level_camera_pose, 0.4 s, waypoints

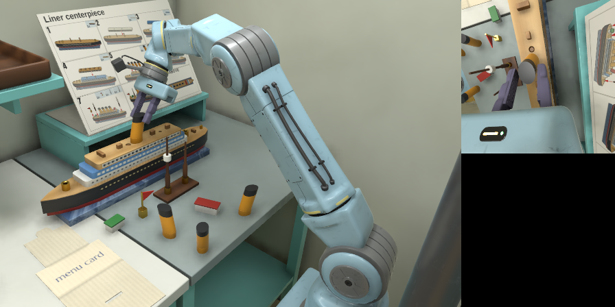R -198 402 875, -35 83 -44, -78 1 63, 32. Camera 571, 3 49 87, 100 -6 0
R451600469465583456422501563032

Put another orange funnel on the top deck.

R457589467465583456422501563037
